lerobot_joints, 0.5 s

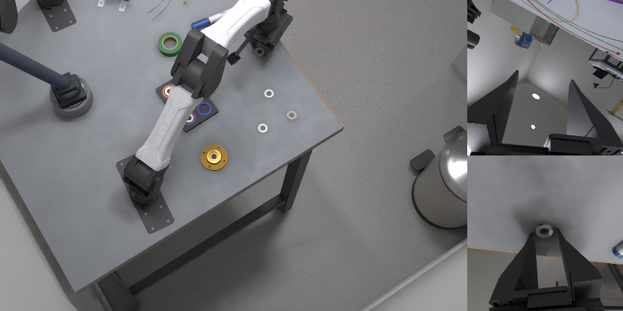R joints 27 50 56 64 90 -4, 484 -89 14, 15 8 -99, -51 86 -1, 34. L joints -48 -58 167 10 27 -8, 280 324 109, 93 -29 -22, 22 93 -30, 75. Camera 34 -789 1574, 16 29 -95, 89 -45 1
{"right_j1.pos": 26.7, "right_j2.pos": 50.4, "right_j3.pos": 56.0, "right_j4.pos": 63.9, "right_j5.pos": 89.6, "right_j6.pos": -4.0, "right_grip.pos": 46, "left_j1.pos": -48.2, "left_j2.pos": -58.2, "left_j3.pos": 166.6, "left_j4.pos": 10.5, "left_j5.pos": 27.4, "left_j6.pos": -8.4, "left_grip.pos": 100}

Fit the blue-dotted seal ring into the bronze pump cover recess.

{"right_j1.pos": 26.5, "right_j2.pos": 47.6, "right_j3.pos": 59.9, "right_j4.pos": 63.6, "right_j5.pos": 89.4, "right_j6.pos": -4.3, "right_grip.pos": 30, "left_j1.pos": -48.2, "left_j2.pos": -58.2, "left_j3.pos": 166.6, "left_j4.pos": 10.5, "left_j5.pos": 27.4, "left_j6.pos": -8.4, "left_grip.pos": 100}
